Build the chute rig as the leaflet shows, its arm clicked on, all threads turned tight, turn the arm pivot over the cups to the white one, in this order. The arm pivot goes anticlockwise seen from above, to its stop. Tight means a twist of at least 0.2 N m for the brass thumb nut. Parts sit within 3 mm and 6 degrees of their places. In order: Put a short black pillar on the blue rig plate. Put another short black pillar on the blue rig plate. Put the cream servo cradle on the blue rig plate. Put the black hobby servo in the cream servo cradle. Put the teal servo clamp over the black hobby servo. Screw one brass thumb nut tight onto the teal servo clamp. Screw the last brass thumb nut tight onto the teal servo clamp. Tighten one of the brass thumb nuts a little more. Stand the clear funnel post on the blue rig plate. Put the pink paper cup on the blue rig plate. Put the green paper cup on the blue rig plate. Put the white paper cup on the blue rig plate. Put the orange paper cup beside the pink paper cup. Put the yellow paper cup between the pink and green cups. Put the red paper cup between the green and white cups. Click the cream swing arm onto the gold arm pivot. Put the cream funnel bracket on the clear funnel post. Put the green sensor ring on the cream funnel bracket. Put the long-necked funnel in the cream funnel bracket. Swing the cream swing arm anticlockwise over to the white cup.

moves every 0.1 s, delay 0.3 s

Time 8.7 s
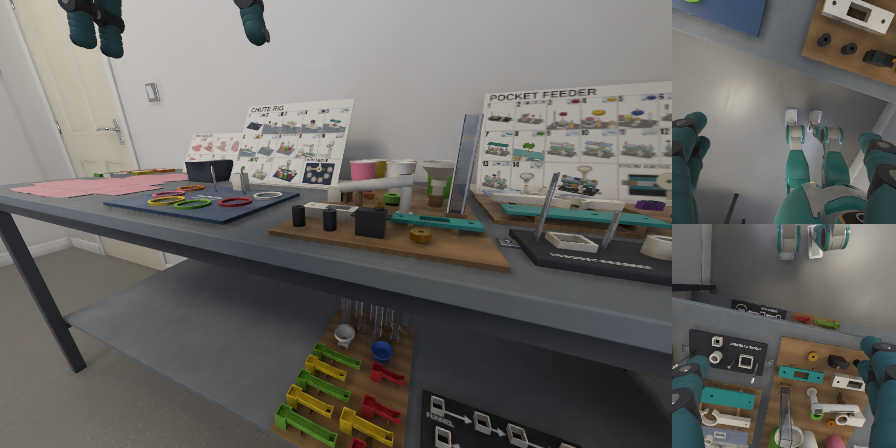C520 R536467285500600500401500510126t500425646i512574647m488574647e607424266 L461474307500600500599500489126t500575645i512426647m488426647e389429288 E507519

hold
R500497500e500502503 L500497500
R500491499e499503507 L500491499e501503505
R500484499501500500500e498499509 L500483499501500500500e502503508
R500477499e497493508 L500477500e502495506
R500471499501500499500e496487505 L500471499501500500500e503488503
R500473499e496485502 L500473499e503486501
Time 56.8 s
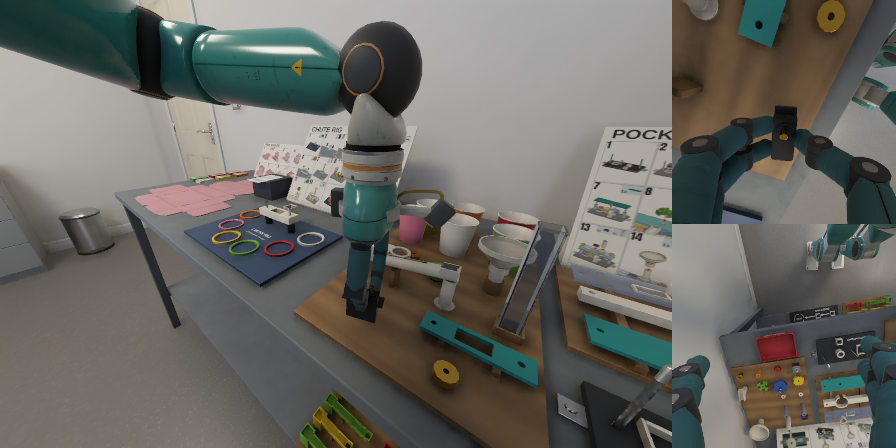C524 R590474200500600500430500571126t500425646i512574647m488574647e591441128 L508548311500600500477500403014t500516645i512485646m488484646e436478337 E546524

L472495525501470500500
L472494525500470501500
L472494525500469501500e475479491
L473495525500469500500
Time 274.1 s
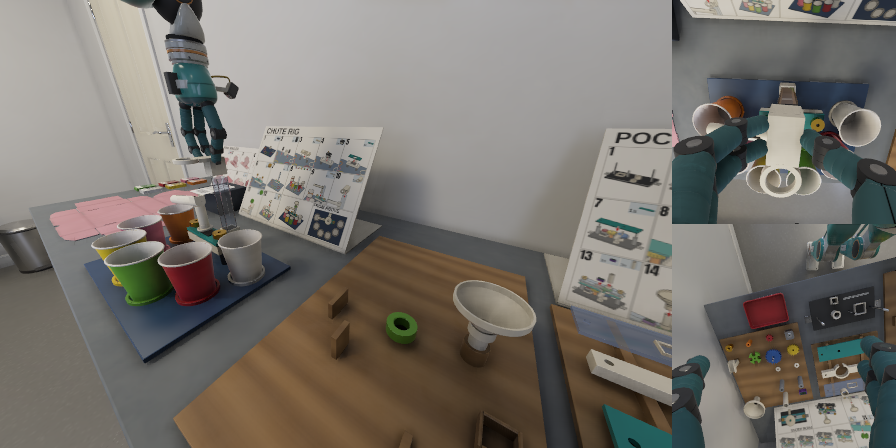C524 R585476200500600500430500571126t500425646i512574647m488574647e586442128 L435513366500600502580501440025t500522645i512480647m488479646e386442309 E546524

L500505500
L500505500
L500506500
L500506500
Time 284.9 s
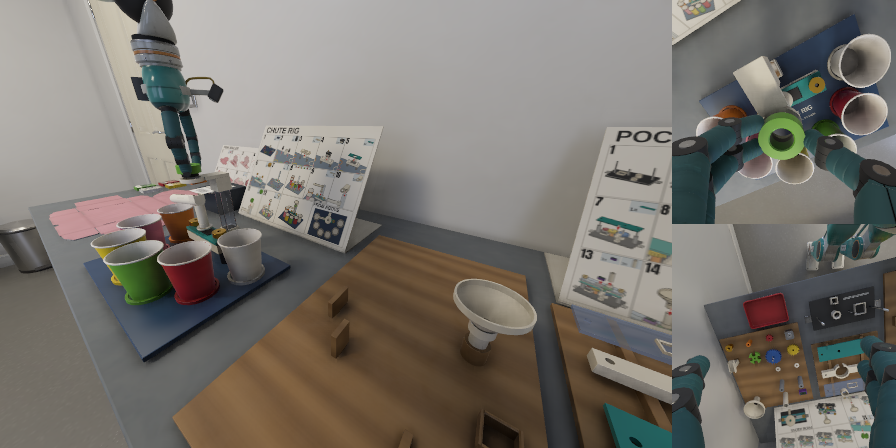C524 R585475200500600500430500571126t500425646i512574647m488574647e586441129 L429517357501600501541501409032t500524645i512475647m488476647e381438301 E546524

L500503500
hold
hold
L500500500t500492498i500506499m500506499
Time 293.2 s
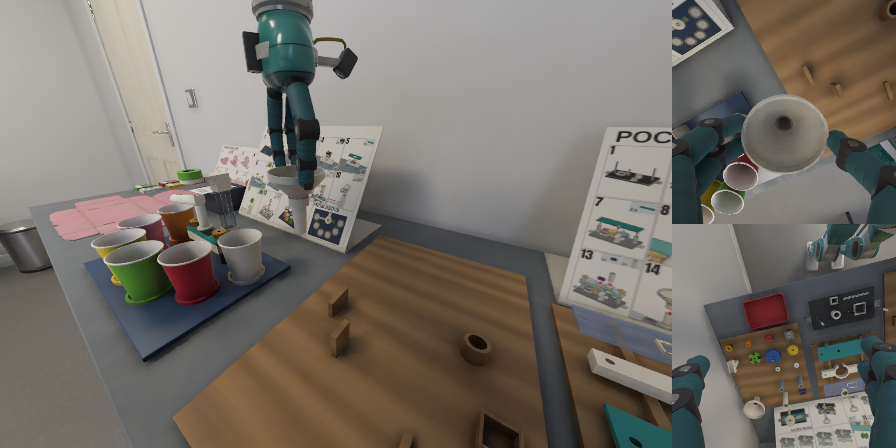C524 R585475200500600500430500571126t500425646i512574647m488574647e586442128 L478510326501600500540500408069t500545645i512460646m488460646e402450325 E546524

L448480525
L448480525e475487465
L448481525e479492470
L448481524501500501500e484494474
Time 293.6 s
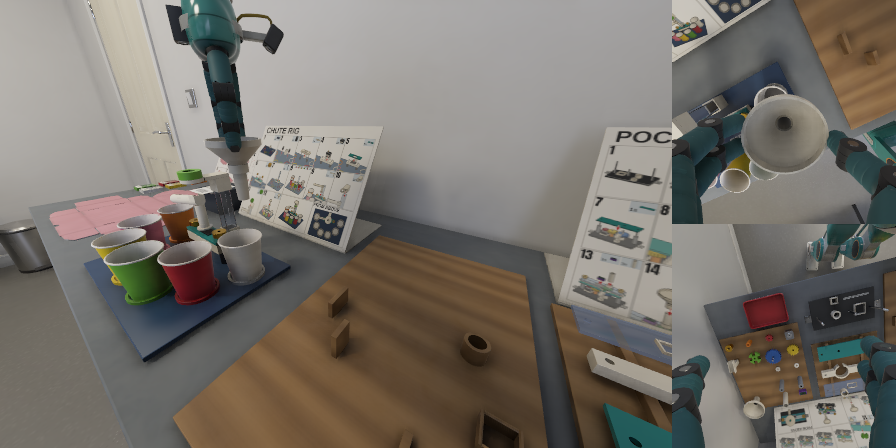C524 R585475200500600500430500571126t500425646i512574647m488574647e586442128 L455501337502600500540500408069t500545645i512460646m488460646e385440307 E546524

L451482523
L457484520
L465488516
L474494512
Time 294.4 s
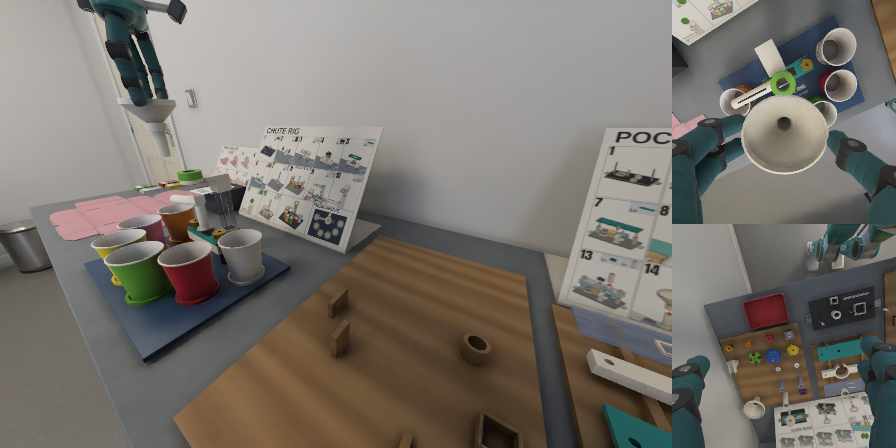C524 R585475200500600500430500571126t500425646i512574647m488574647e586442128 L421491353502600501540500408069t500545645i512460646m488460646e376436292 E546524

hold
hold
L509501504500500498500
L518504508500500497500
L518506508499500497500
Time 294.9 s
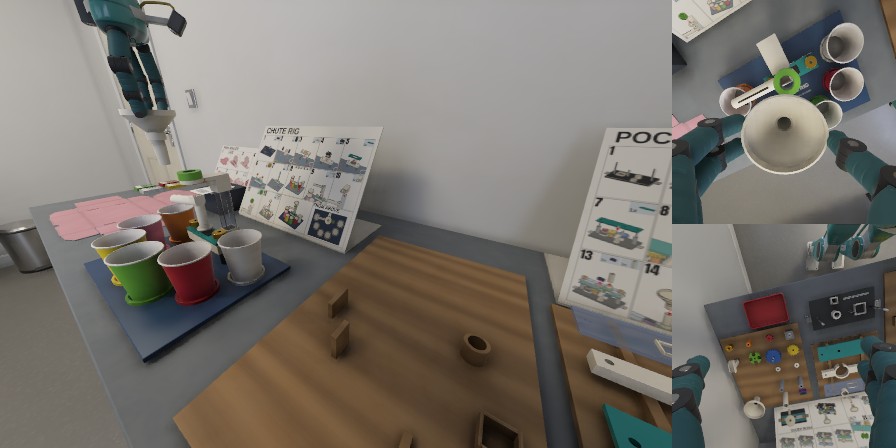C524 R585475200500600500430500571126t500425646i512574647m488574647e586442128 L420493353501600501540501408069t500545645i512460646m488460646e376436292 E546524

L513507506499500497500
L507504503
hold
L500500500
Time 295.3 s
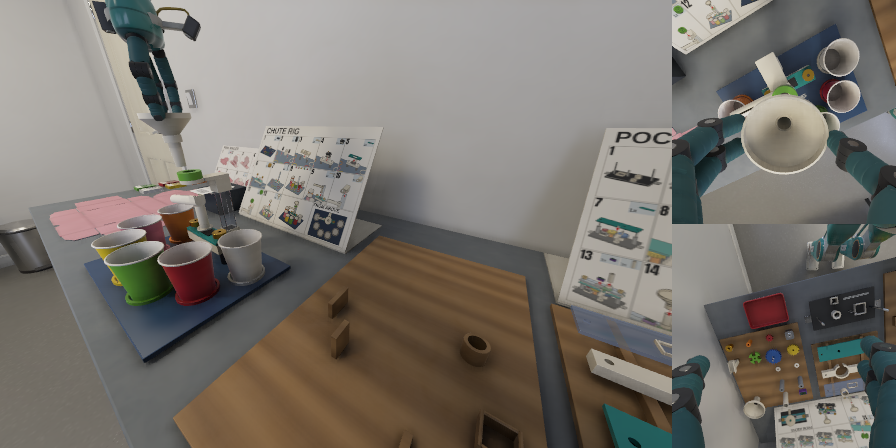C524 R585475200500600500430500571126t500425646i512574647m488574647e586442128 L427495356505600500540498408069t500545645i512460646m488460646e378438297 E546524

hold
hold
L501501500499500502500
L501501501498500503500
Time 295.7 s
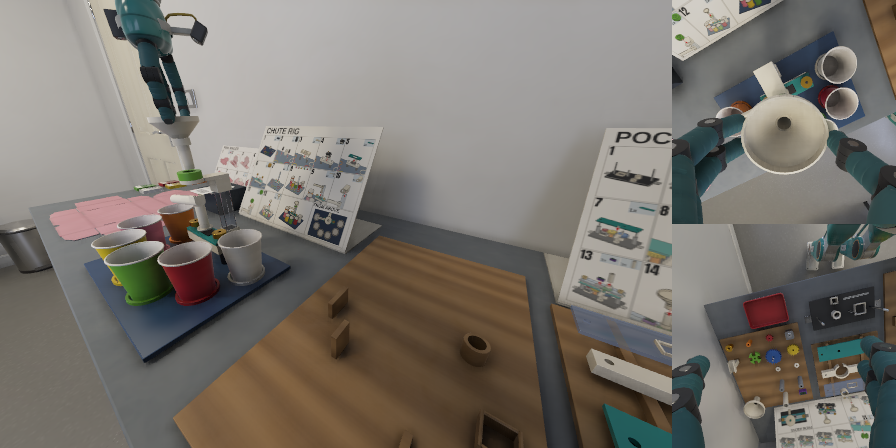C524 R585475200500600500430500571126t500425646i512574647m488574647e586442128 L428496357506600500540498408069t500545645i512460646m488460646e378438297 E546524

L501502501
hold
L500501500
L500502500
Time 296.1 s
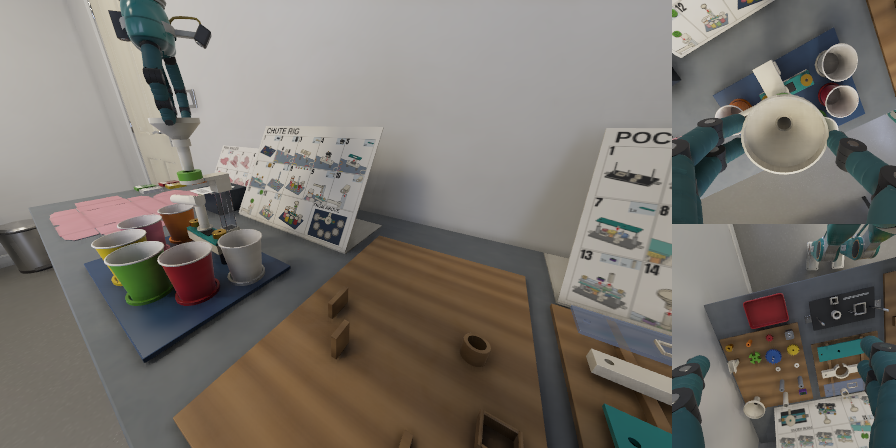C524 R585475200500600500430500571126t500425646i512574647m488574647e586442128 L428497357504600499540497408069t500545645i512460646m488460646e380438299 E546524

hold
L500502500
L500502500
L500503500
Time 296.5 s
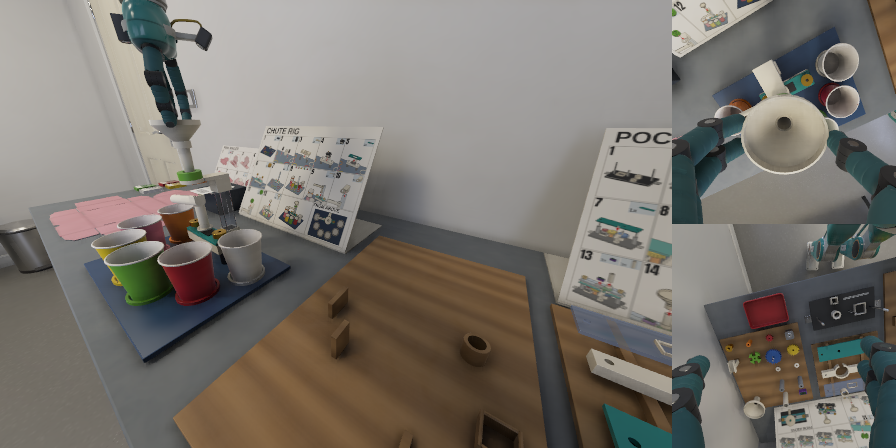C524 R585475200500600500430500571126t500425646i512574647m488574647e586442128 L428497357504600499540497408069t500545645i512460646m488460646e380438299 E546524

L500504500
L500505500
L500505500
L500505500
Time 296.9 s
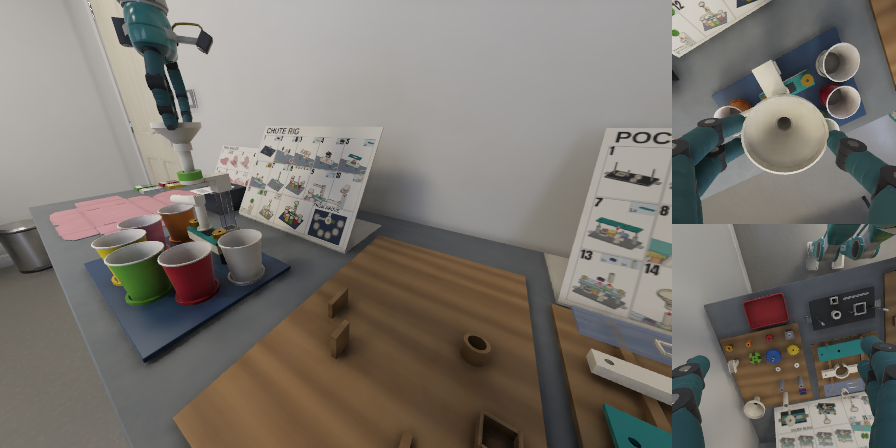C524 R585475200500600500430500571126t500425646i512574647m488574647e586442128 L428499357504600499540497408069t500545645i512460646m488460646e380438299 E546524

L500506500
L500506500
L500506500
L500505500
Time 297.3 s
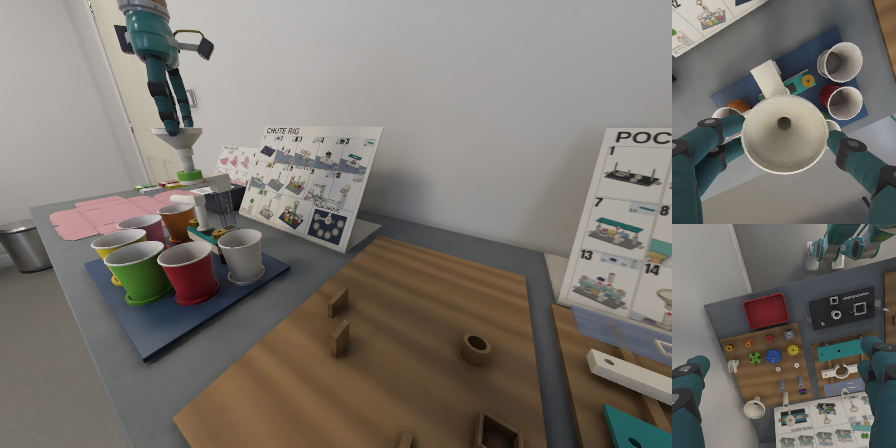C524 R585475200500600500430500571126t500425646i512574647m488574647e586442128 L428501357504600499540497408069t500545645i512460646m488460646e380438299 E546524

L500505500
L500505500
L500506500
L500506500
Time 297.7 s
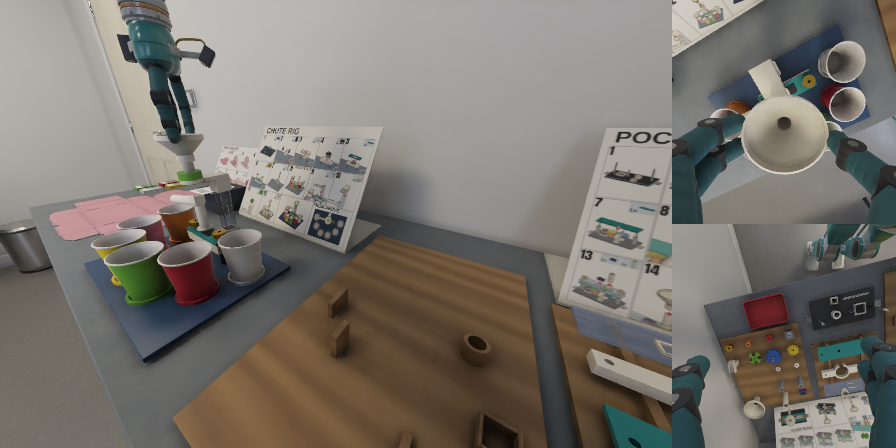C524 R585475200500600500430500571126t500425646i512574647m488574647e586442128 L428504357503600499540497408069t500545645i512460646m488460646e380438299 E546524

L500505500
L500505500
L500506500
L500505500
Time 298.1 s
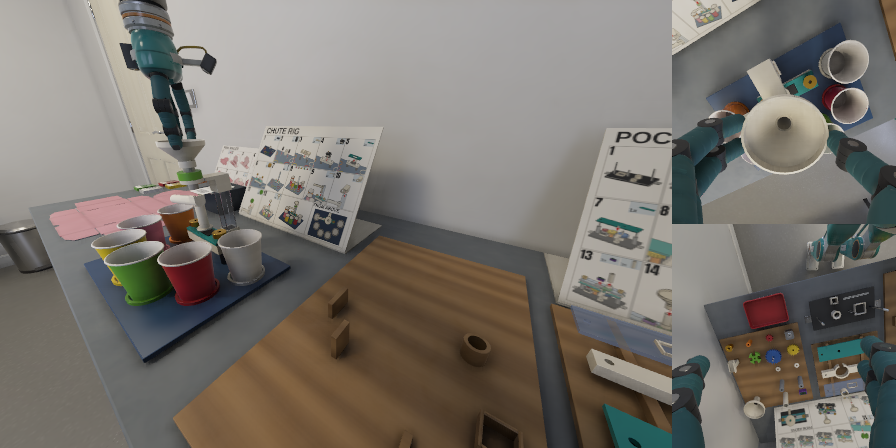C524 R585475200500600500430500571126t500425646i512574647m488574647e586442128 L428506357504600499540497408069t500545645i512460646m488460646e380438300 E546524

hold
L500500500
hold
hold
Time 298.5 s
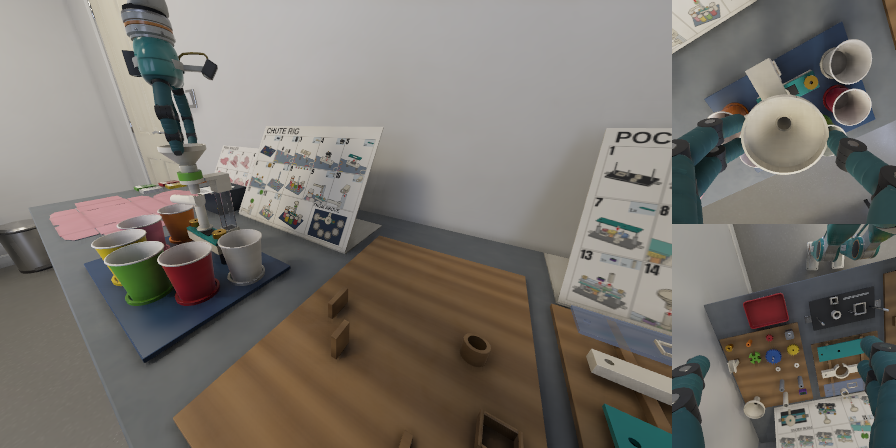C524 R585475200500600500430500571126t500425646i512574647m488574647e586442128 L428508357504600499540497408069t500545645i512460646m488460646e380438300 E546524

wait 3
L500499500t500491500i500508500m500507500
Lt500497500i500503500m500502500
L500499500t500501500i500499500m500499500
Lt500502500i500498500m500498500
Lt500503500i500496500m500497500
L500498500t500504500i500496500m500496500
L500488501t500505500i500493500m500493500
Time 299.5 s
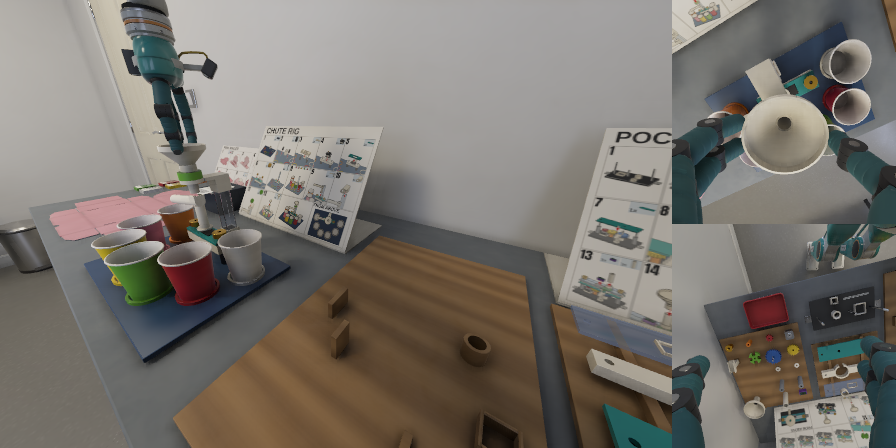C524 R585475200500600500430500571126t500425646i512574647m488574647e586442128 L428507357504600499540497408072t500547645i512458647m488458646e380438300 E546524

L498479503500499500500t500501500i500495500
L492480512500498501500
L484486523500497501500
L477494534500496501500
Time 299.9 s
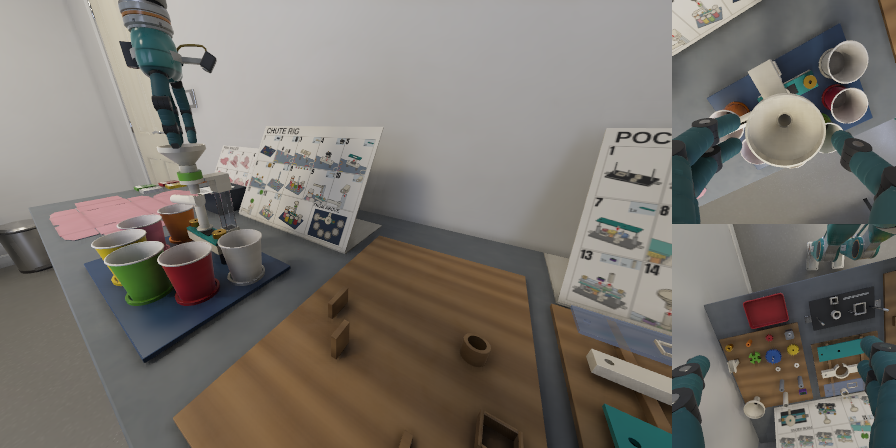C524 R585475200500600500430500571126t500425646i512574647m488574647e586442128 L428502358504600499540497409082t500552646i512452647m488453647e380438299 E546524

L473501540501495501500
L474514536501496501500
L479524529501497501500
L488526517501498501500
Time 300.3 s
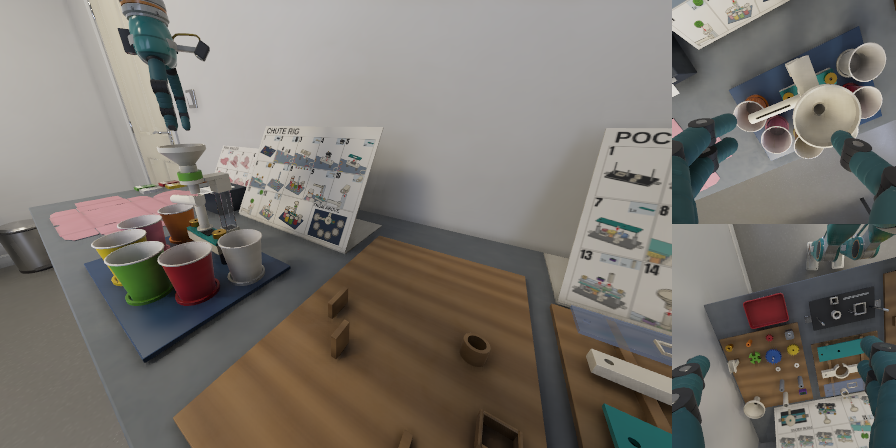C524 R585475200500600500430500571126t500425646i512574647m488574647e586442128 L419499371503600499546498411082t500550646i512452647m488451647e383440305 E546524

L495523506
L498514501
hold
hold
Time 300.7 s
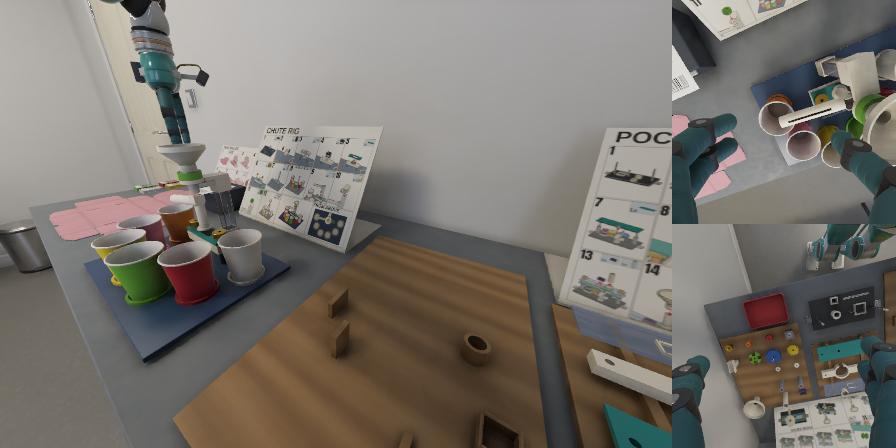C524 R585475200500600500430500571126t500425646i512574647m488574647e586442128 L413509380502600500549499413082t500550646i512451647m488451647e386443310 E546524

hold
L500501500t500494500i500504500m500504500
L500502500t500493500i500505500m500505500
Lm500505500
Li500505500m500505500
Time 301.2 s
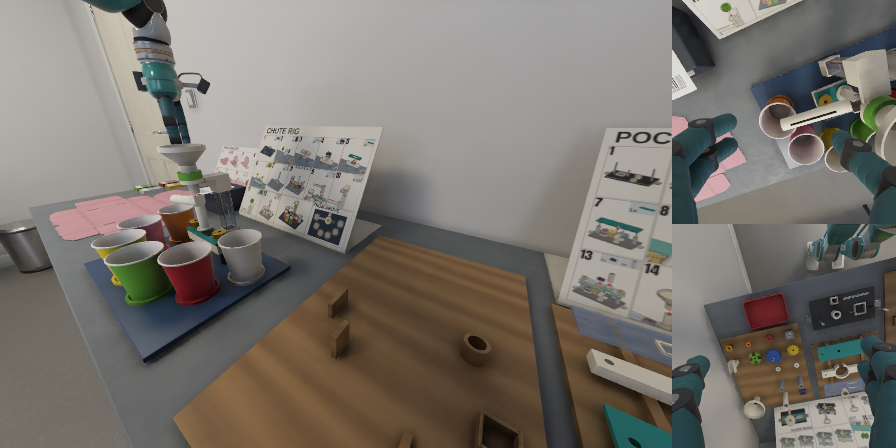C524 R585475200500600500430500571126t500425646i512574647m488574647e586442128 L413511380502600500549499413081t500549646i512452647m488451647e386443310 E546524

Lt500499500i500505500m500505500
Lt500499500i500505500m500505500
Lt500496500i500505500m500505500
L501501500t500495500i500505500m500505500
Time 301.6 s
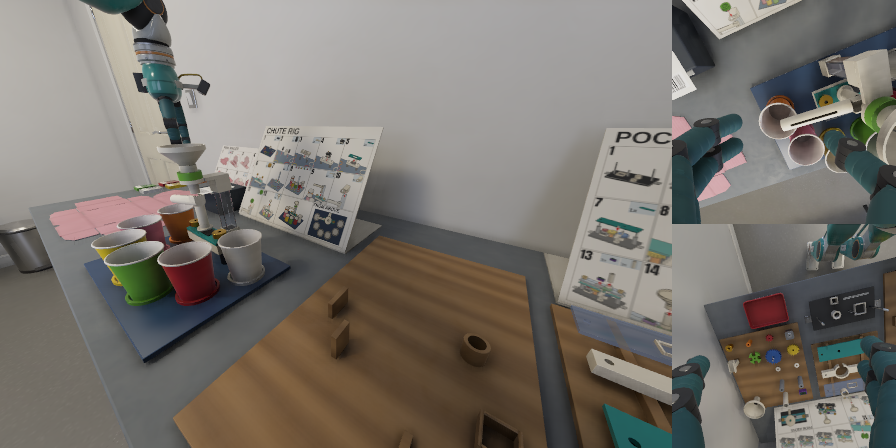C524 R585475200500600500430500571126t500425646i512574647m488574647e586442128 L413511380502600500549499413069t500544646i512458647m488457647e386443310 E546524

L501505500t500495500i500505500m500505500
L500511500t500495500i500505500m500505500
L500513500t500495500i500505500m500505500
L500513500t500495500i500505500m500505500
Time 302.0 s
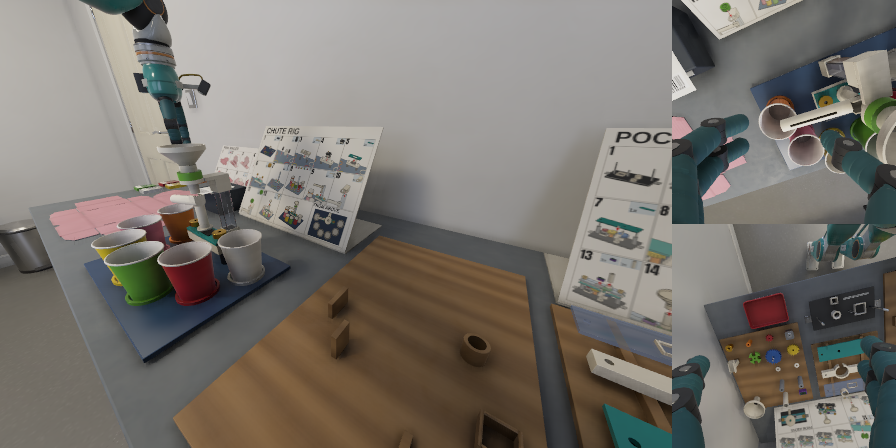C524 R585475200500600500430500571126t500425646i512574647m488574647e586442128 L413512380502600500549499413059t500539646i512463647m488463647e386443310 E546524

L500513500t500495500i500505500m500505500
L500513500t500495500i500505500m500505500
L500513500t500495500i500505500m500505500
L500513500t500495500i500505500m500505500
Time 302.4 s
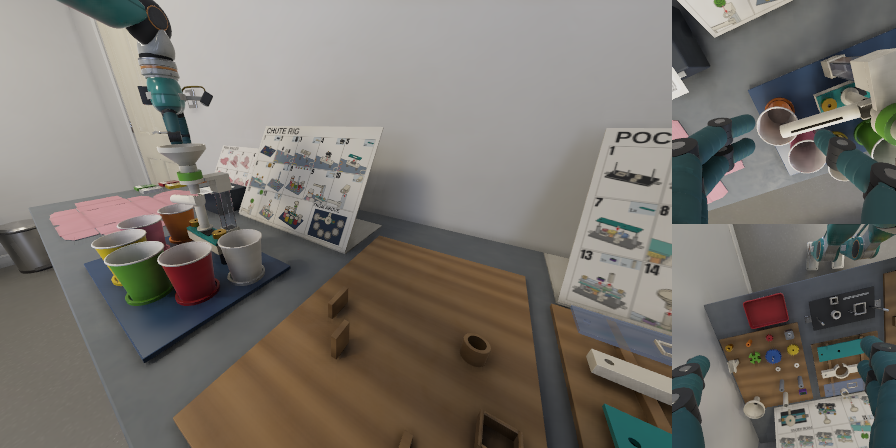C524 R585475200500600500430500571126t500425646i512574647m488574647e586442128 L413518380502600500549499413049t500534646i512469647m488468647e387444311 E546524

L500513500t500495500i500505500m500505500
L500513500t500495500i500505500m500505500
L500514501t500495500i500505500m500505500
L500515501t500495500i500505500m500505500
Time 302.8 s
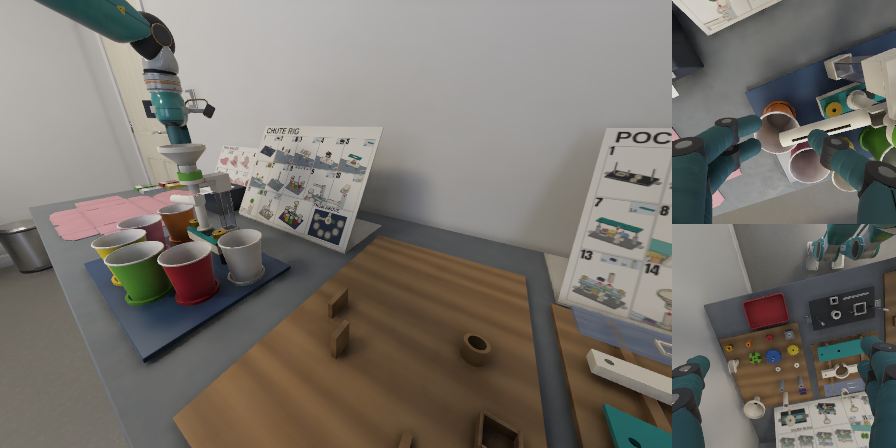C524 R585475200500600500430500571126t500425646i512574647m488574647e586442128 L413524380502600500549499413037t500528646i512474647m488474647e387445312 E546524

L500517500t500495500i500505500m500505500
L500519499t500495500i500505500m500505500
L499517498t500495500i500505500m500505500
L497514496500499500500t500495500i500505500m500505500
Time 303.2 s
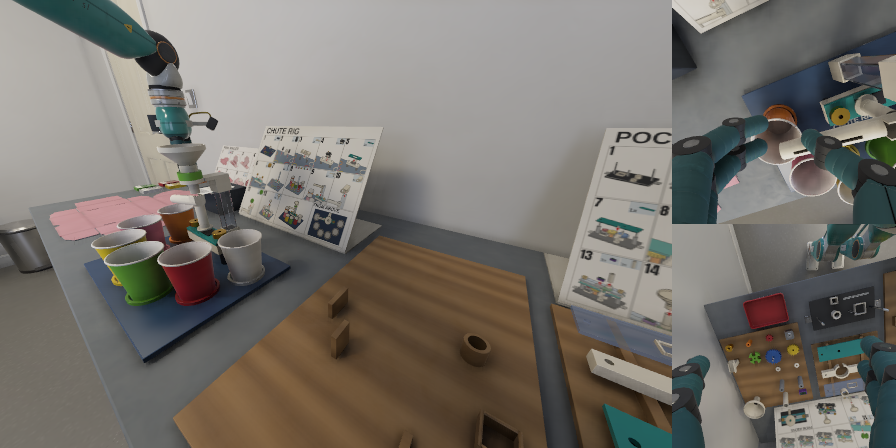C524 R585475200500600500430500571126t500425646i512574647m488574647e586442128 L413530380502600500549499413026t500522646i512480647m488479647e388447314 E546524

L493508492500494500500t500495500i500505500m500505500
L489503487500488500500t500495500i500505500m500505500
L484500481500481500500t500495500i500505500m500505500
L482500476500475500500t500495500i500505500m500505500
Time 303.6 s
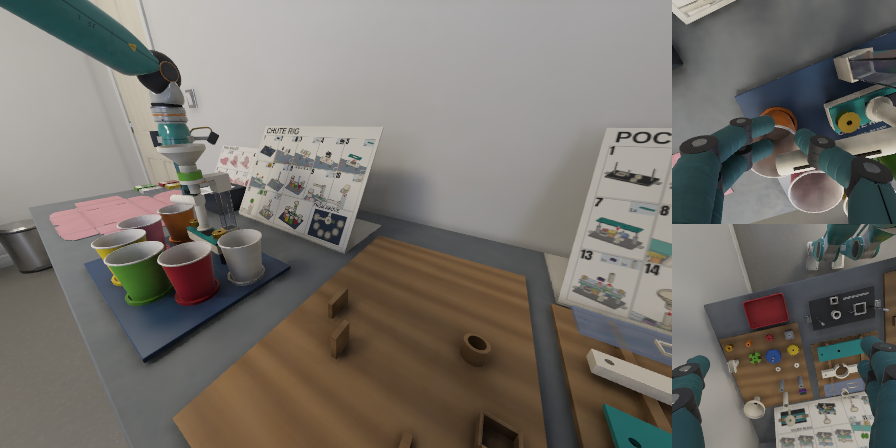C524 R585475200500600500430500571126t500425646i512574647m488574647e586442128 L411537378502600500552499415014t500516646i512485647m488485647e388447314 E546524

L485500472500472500500t500495500i500505500m500505500e488487480
L488500470499470500500t500495500i500505500m500505500
L492500469500470499500t500495500i500505500m500505500
L495500468500470500500t500498499i500502499m500502499
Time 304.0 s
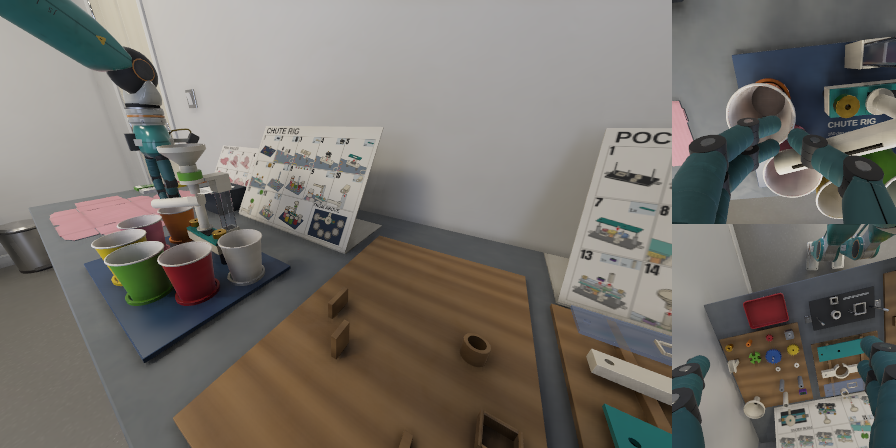C524 R585475200500600500430500571126t500425646i512574647m488574647e586442128 L404537368501600500579499438003t500510646i512491647m488490647e383441306 E546524

L501500468499470500500t500495498i500505498m500505498
L505500469499470500500t500495498i500505498m500505498
L509500470500469500500
L512500471500469499500
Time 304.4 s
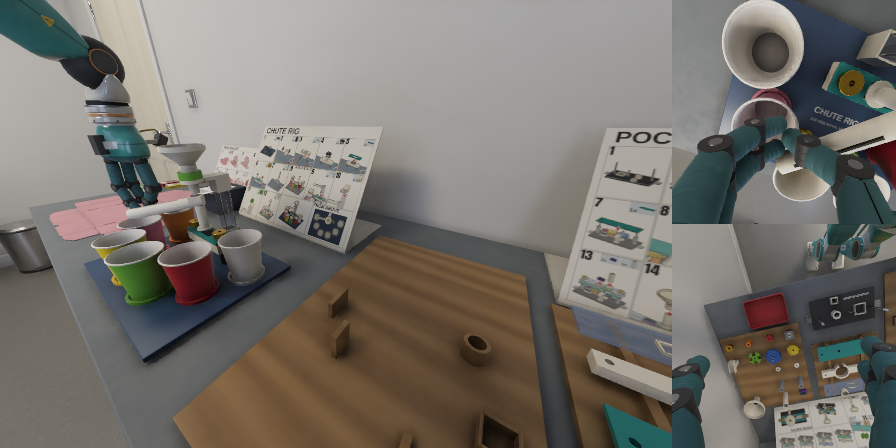C524 R585475200500600500430500571126t500425646i512574647m488574647e586442128 L402537354502600500598499480000t500506645i512495646m488494646e381434297 E546524

L516500473500470499500
L520500475499470500500e502491493
L523500478499470500500t500498499i500501499m500501499
L526500481500469500500
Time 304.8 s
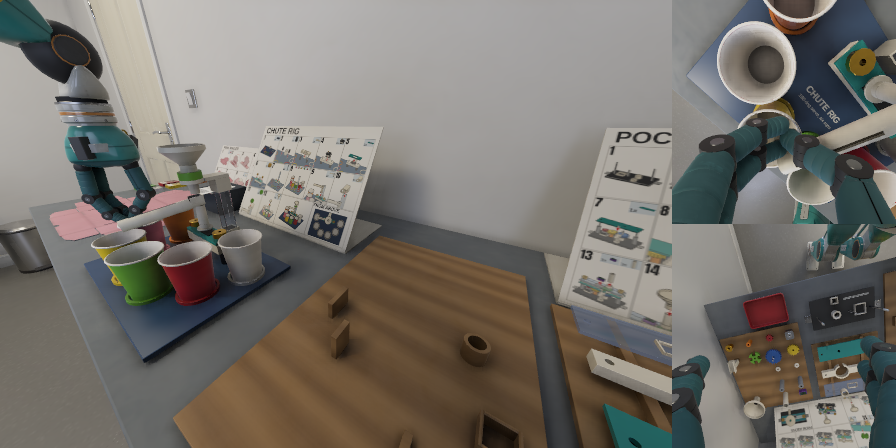C524 R585475200500600500430500571126t500425646i512574647m488574647e586442128 L407537341502600501596498526000t500505645i512496646m488496646e382428292 E546524

L528500484500469500500
L530500488500470499500m500502500
L531500493499470499500i500502500m500502500
L532500497499469499500t500496498i500504499m500504499
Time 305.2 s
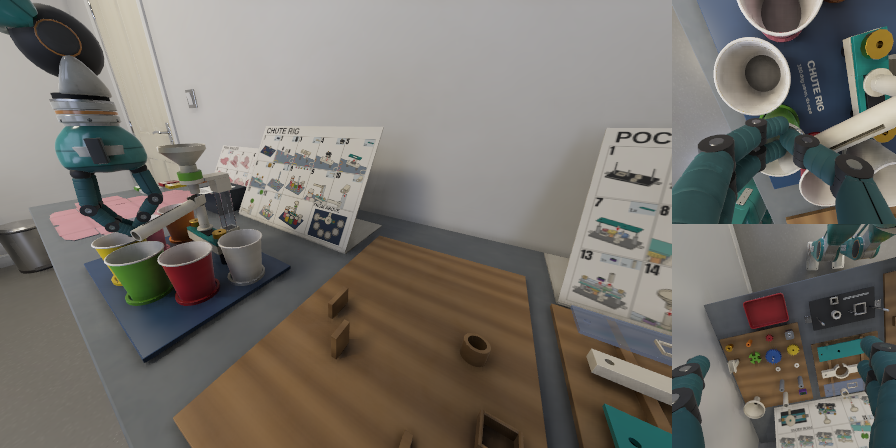C524 R585475200500600500430500571126t500425646i512574647m488574647e586442128 L418537333501600501574499567000t500505645i512496646m488495646e384425292 E546524

L531500501500470500500
L529500504500471500500
L526500506500475500500
L521500507500479500500
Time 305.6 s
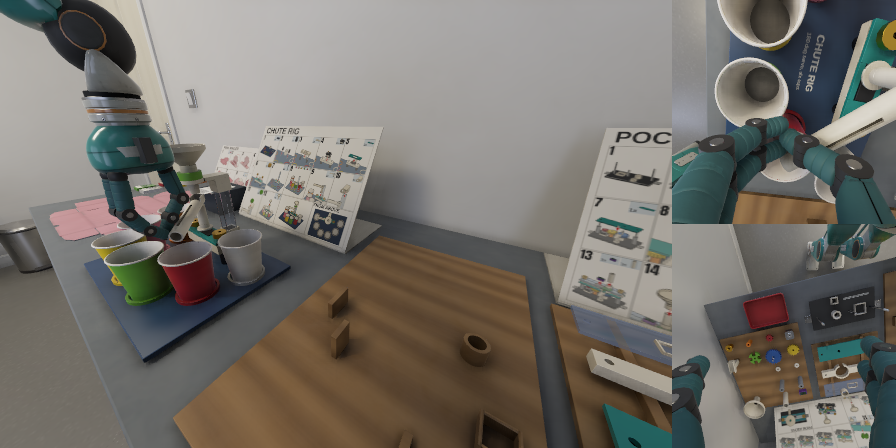C524 R585475200500600500430500571126t500425646i512574647m488574647e586442129 L432537331501600500537499593000t500505645i512496646m488496646e386428298 E546524

L517500507500482499500t500497499i500502499m500502499
L514500507500485499500i500503499m500503499
L511500507500488500500
L508500506500491500500
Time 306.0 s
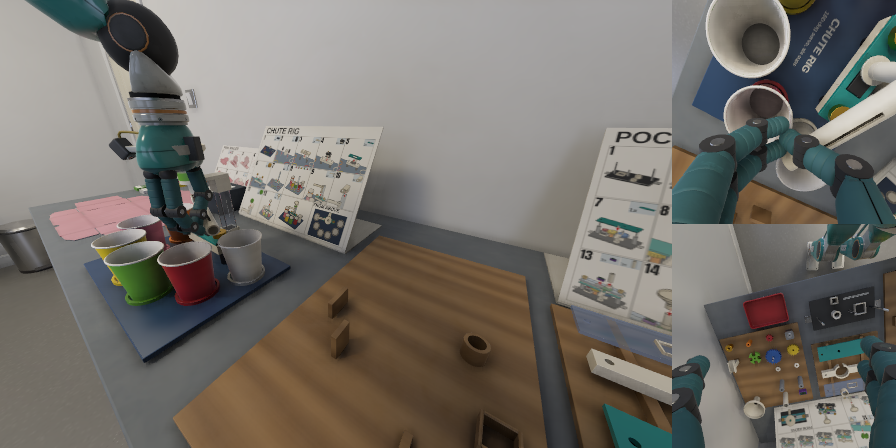C524 R585475200500600500430500571126t500425646i512574647m488574647e586442128 L442537333502600500504500600000t500505645i512496646m488496646e387434305 E546524

L505500504500495500500t500496498
hold
Lt500498499i500502499m500501499
hold
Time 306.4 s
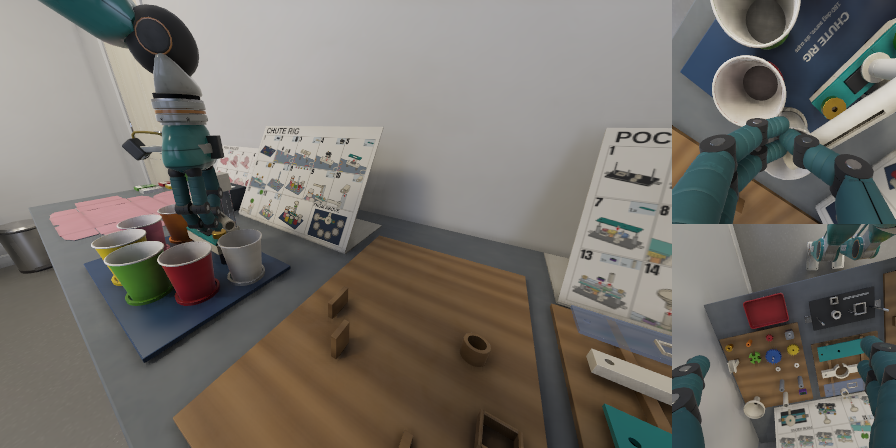C524 R585475200500600500430500571126t500425646i512574647m488574647e586442128 L446537336501600500490500600000t500505645i512496646m488496646e388437308 E546524

hold
L500500500500499500500
L501500501500498500500
L503500502500497500500
L503501503500496500500
L503500503500496500500
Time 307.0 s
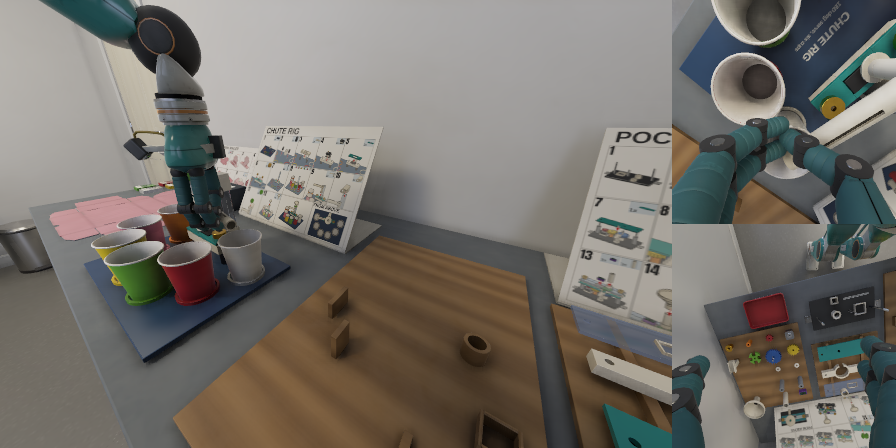C524 R585475200500600500430500571126t500425646i512574647m488574647e586442128 L446536336501600500489500599000t500505645i512496646m488496646e388438308 E546524

L503500503500496500500
L504500503500496500500
L503500503500496500500
L503500503500496500500
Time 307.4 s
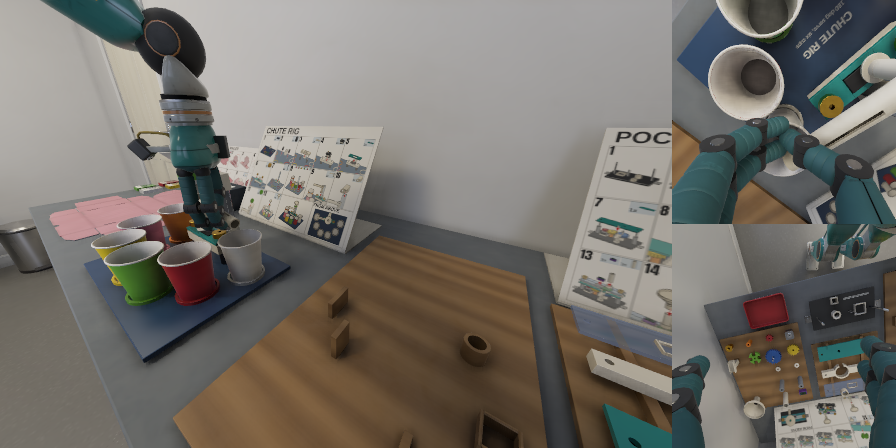C524 R585475200500600500430500571126t500425646i512574647m488574647e586442128 L447536337501600500484500599000t500505645i512496646m488496646e388439310 E546524

L503500503500496500500
L500500500500500500500m500502499
Lt500496499i500504499m500504499
hold
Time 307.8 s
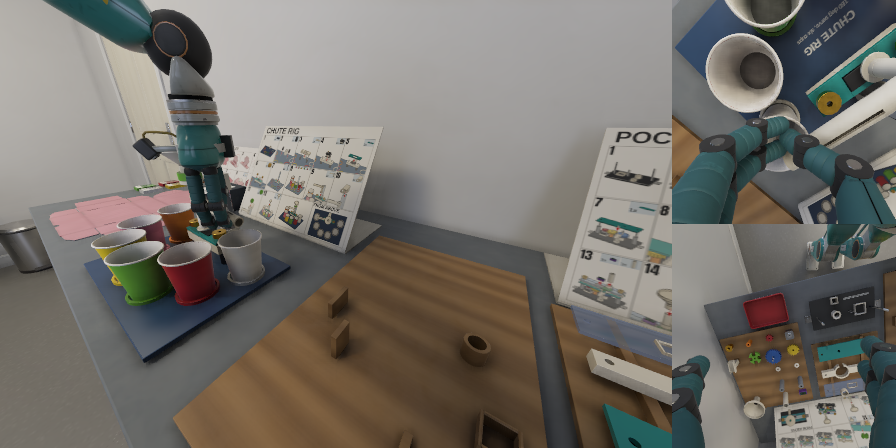C524 R585475200500600500430500571126t500425646i512574647m488574647e586442128 L448537338501600500477500597000t500505645i512496646m488496646e389441311 E546524

hold
Lt500497499i500503499m500503499
Lt500498499i500502499m500502499
Lt500499499
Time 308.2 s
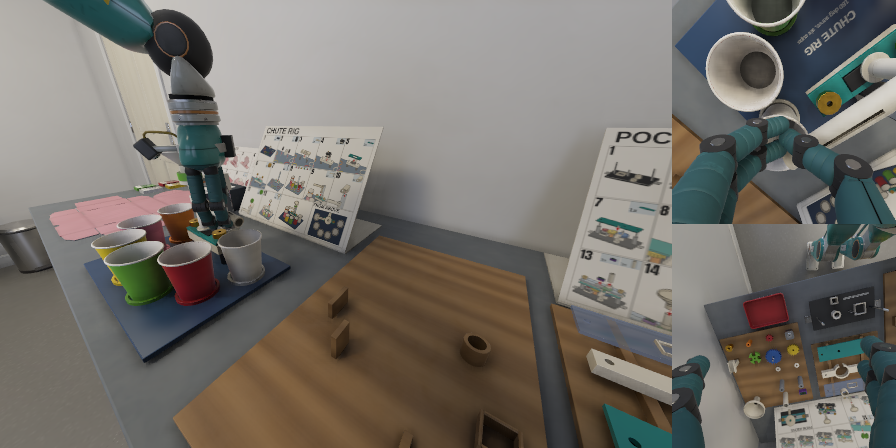C524 R585475200500600500430500571126t500425646i512574647m488574647e586442128 L448537338501600500478500598000t500505645i512496647m488496646e389440311 E546524

Lt500499500i500501500m500501500
L498499496500502500500t500503500i500498500m500498500
L495498490500504500500t500514501i500486501m500486501
L498493485500504500500t500525500i500475500m500481500
L505486482t500526500i500476500m500475500
L507476485i500481499m500480499
L505468491m500487500
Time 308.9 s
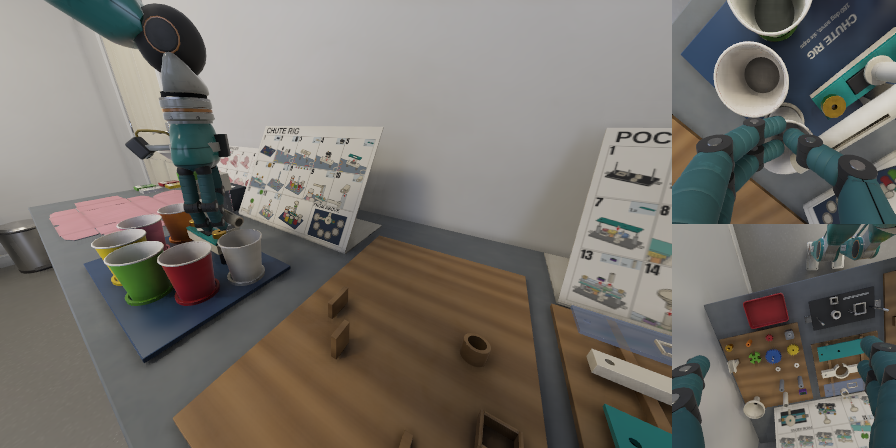C524 R585475200500600500430500571126t500425646i512574647m488574647e586442128 L447535334501600500482500598013t500516646i512486647m488487647e388437308 E546524

L503462496
L501458498
L500463500
L500473500
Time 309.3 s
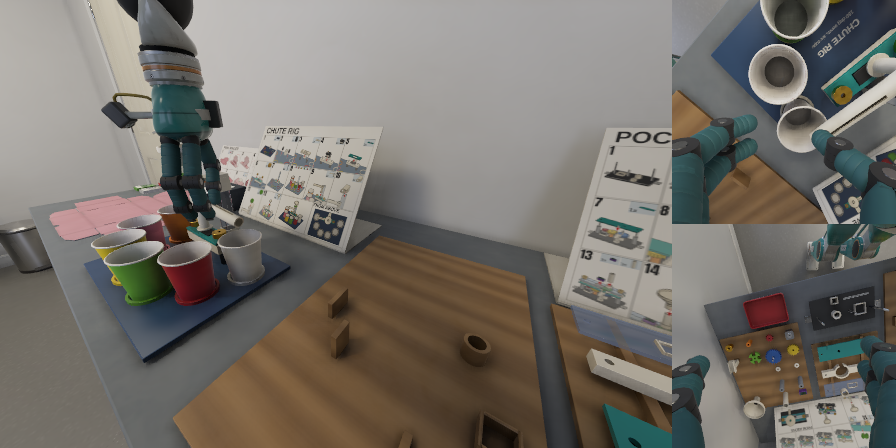C524 R585475200500600500430500571126t500425646i512574647m488574647e586442128 L449522330501600501483500599049t500534645i512468647m488468647e387431302 E546524

L500485501
L500494501
hold
hold
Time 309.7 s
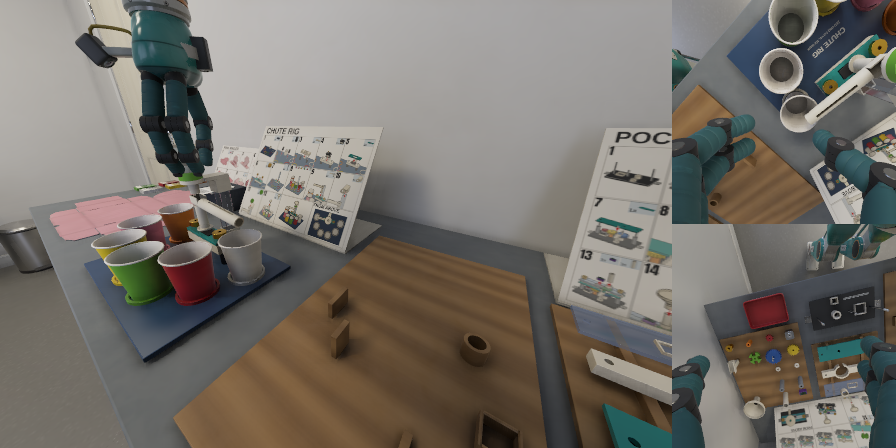C524 R585475200500600500430500571126t500425646i512574647m488574647e586442129 L449509329502600500483500599050t500534645i512467646m488467647e386427296 E546524

hold
hold
hold
hold
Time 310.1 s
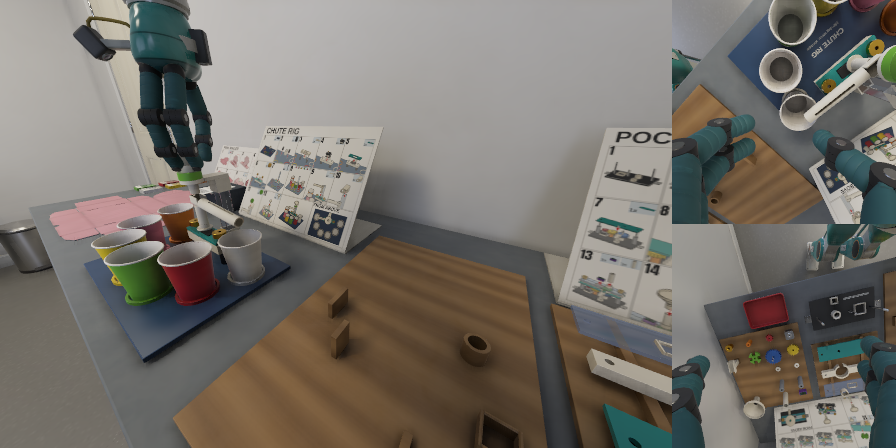C524 R585475200500600500430500571126t500425646i512574647m488574647e586442128 L449509329502600500483500599050t500534645i512467646m488467647e386427296 E546524

hold
hold
hold
hold
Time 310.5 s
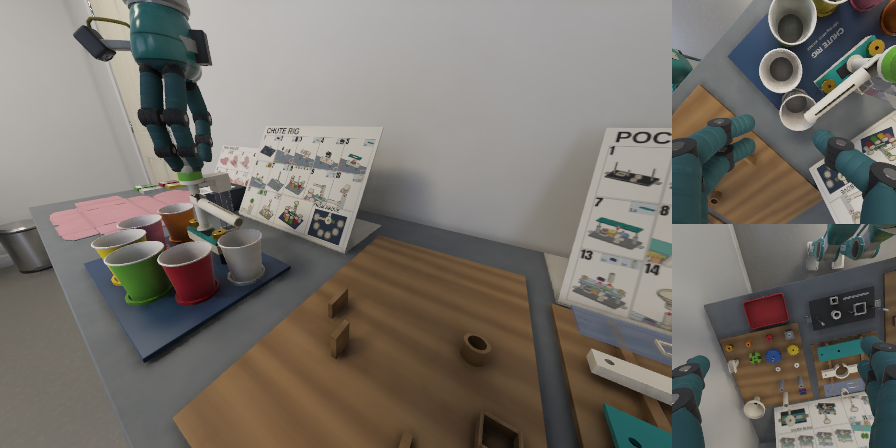C524 R585475200500600500430500571126t500425646i512574647m488574647e586442128 L449509329502600500483500599050t500534645i512467646m488467647e386427296 E546524

done
